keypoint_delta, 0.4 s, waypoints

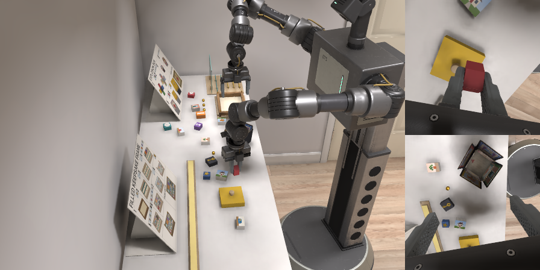R 126 1008 1647, 1 100 1, 98 -1 17, 102. L 111 1187 1331, 0 100 0, 95 0 32, 23. Base. Camera 1321, -1 60 80, 100 2 0

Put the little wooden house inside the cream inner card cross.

R500500500 L494496536496500484504500515 B500500500
